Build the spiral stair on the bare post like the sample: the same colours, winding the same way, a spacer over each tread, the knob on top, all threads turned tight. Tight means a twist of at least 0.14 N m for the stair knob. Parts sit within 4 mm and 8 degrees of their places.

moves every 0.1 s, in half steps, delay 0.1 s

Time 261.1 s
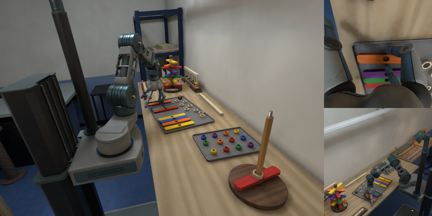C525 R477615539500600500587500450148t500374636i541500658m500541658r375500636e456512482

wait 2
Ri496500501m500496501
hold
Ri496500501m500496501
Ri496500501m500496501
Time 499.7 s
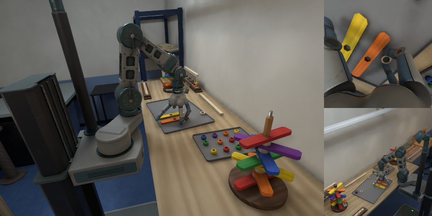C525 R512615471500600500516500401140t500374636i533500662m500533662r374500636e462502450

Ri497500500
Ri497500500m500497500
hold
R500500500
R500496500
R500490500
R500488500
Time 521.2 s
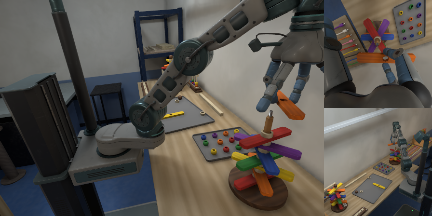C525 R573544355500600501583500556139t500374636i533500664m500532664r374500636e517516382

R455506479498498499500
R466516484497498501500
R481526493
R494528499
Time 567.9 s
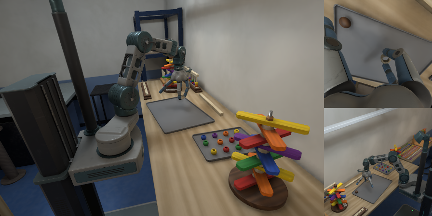C525 R518595517500600501486501401140t500374636i531500664m500533663r374500636e469510471

R525464395
R526462393
R526462393e481484456
R526462393
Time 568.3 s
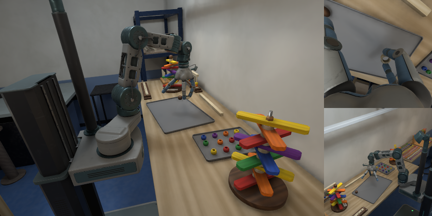C525 R524587495500600501486501401140t500374636i531500664m500533663r374500636e466504458

R526462395
R528462394
R528464394
R526464395
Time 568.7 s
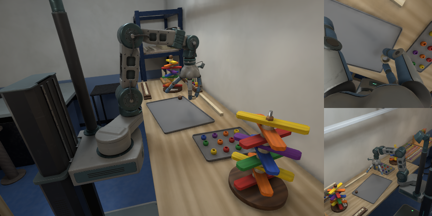C525 R529579473500600501486501401140t500374636i531500664m500533663r374500636e462502449

R525464395
R526462395
R527462396
R527462396
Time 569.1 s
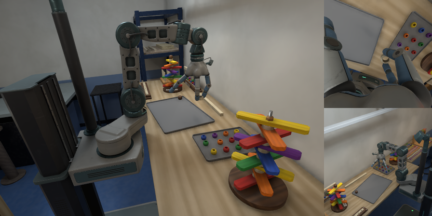C525 R534572451500600500486500401140t500374636i531500664m500533663r374500636e462501443

R528464394
R526464393
R526464395
R526464399
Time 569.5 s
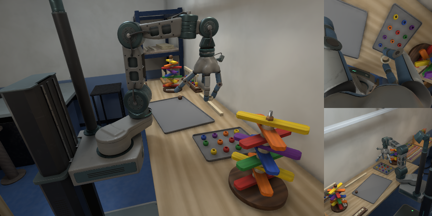C525 R540564429500600500486500401140t500374636i531500664m500533663r374500636e467501438

R521470415
R517478435
R516482448
R517482446e519498447
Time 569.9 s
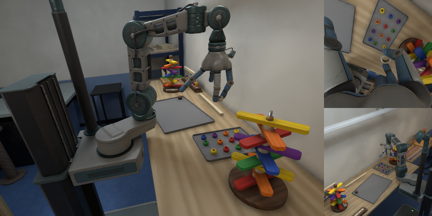C525 R544558413500600500486500401140t500374636i531500664m500533663r374500636e474501432

R518478429e520498430
R519472409e529500434
R521466404
R524464403
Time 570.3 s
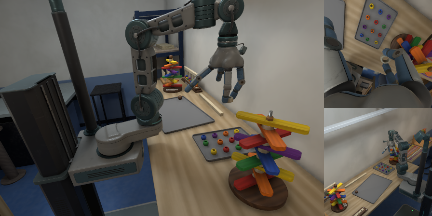C525 R548553397500600500486500401140t500374636i531500664m500533663r374500636e479501420

R526464393
R527464391
R526468393
R526476393
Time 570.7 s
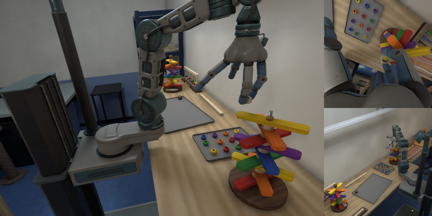C525 R553545375500600500486500401140t500374636i531500664m500533663r374500636e490502408

R525488397
R522500411
R517504435
R511506459
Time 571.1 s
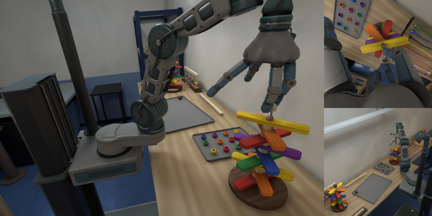C525 R558543356500600500486500401140t500374636i531500664m500533663r374500636e501506392

R505504480
hold
hold
hold
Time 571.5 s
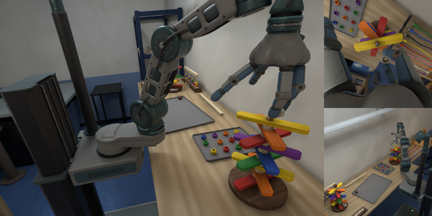C525 R559543352500600500486500401140t500374636i531500664m500533663r374500636e504507388

hold
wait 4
R505500513
R509502528
R513506544
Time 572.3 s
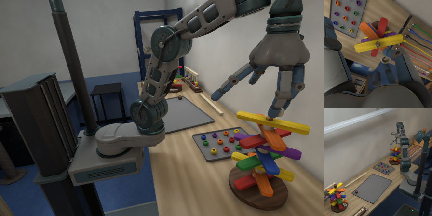C525 R559544353500600500486500401140t500374636i531500664m500533663r374500636e503507388

R513508548
R510516536
R507526519
R502528505
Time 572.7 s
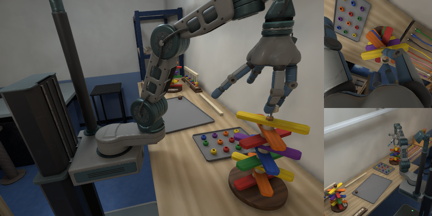C525 R562546361500600500486500401140t500374636i531500664m500533663r374500636e503506394

R500524500
R500520500
R500518500
hold
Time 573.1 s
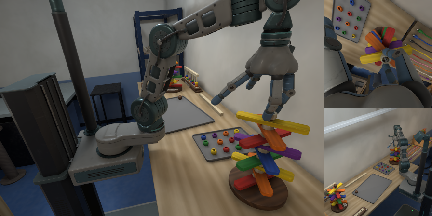C525 R562551362500600500486500401140t500374636i531500664m500533663r374500636e501506396

hold
hold
Ri503500500m500503500
hold
hold
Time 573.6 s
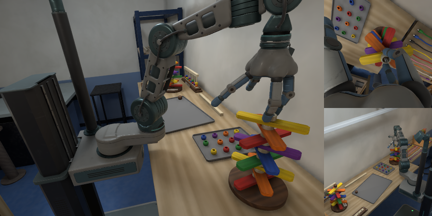C525 R562552362500600500486500401142t500374636i532500664m500534663r374500636e501506396

Ri503500499m500503499
Ri503500499m500503499
Ri503500499m500503499
Ri503500499m500503499
